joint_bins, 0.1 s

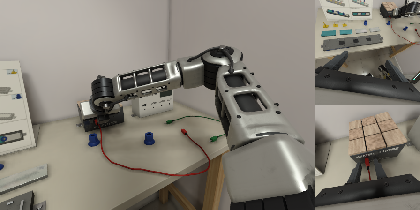R joints -47 129 45 104 -118 57 80, 584 -331 63, 73 -25 -64, -32 -95 0, 36. L joints 22 105 39 134 -48 72 18, 275 192 226, 56 -47 -68, -66 -75 -3, 110. Torso joints 232. Base. Head -52 20. Camera 98 -73 296, 58 -74 -34, -78 -62 0

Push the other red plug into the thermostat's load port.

141 116 125 139 134 138 123 83 128 128 128 128 128 128 128 255 128 128 128 128 128 128
